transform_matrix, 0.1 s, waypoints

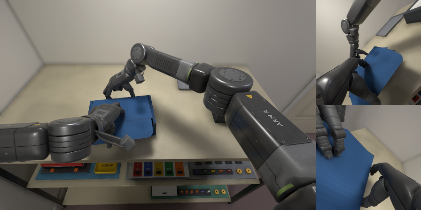R 614 22 56, 1 0 -100, 12 99 0, 80, tips 15 -1 124, 23 94 125, 6 94 125, -10 40 66, -21 39 60. L 437 46 100, 23 -1 -97, -90 39 -22, 96, tips 15 13 123, 23 -104 124, 7 -106 125, -10 -40 66, -21 -39 60. Base. Head -13 42. Camera 121 -18 526, 66 -16 -73, -22 -98 2
right matrix: -0.993 0.118 0.005 0.614 0.118 0.993 0.000 0.022 -0.005 0.001 -1.000 0.056; gripper: 0.080; thumb: 0.015 -0.001 0.124; index: 0.023 0.094 0.125; middle: 0.006 0.094 0.125; ring: -0.010 0.040 0.066; little: -0.021 0.039 0.060
left matrix: -0.379 -0.896 0.232 0.437 -0.922 0.388 -0.009 0.046 -0.082 -0.217 -0.973 0.100; gripper: 0.096; thumb: 0.015 0.013 0.123; index: 0.023 -0.104 0.124; middle: 0.007 -0.106 0.125; ring: -0.010 -0.040 0.066; little: -0.021 -0.039 0.060
base: 0.000 0.000 0.000
head: -0.221 0.727

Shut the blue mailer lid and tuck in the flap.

right matrix: -0.994 0.105 0.004 0.614 0.105 0.994 -0.006 0.023 -0.005 -0.005 -1.000 0.056; gripper: 0.081; index: 0.024 0.095 0.125
left matrix: -0.365 -0.860 0.357 0.450 -0.923 0.385 -0.017 0.045 -0.123 -0.335 -0.934 0.106; gripper: 0.093; thumb: 0.015 0.011 0.123; index: 0.024 -0.105 0.124; ring: -0.010 -0.040 0.068; little: -0.022 -0.039 0.059
head: -0.224 0.728
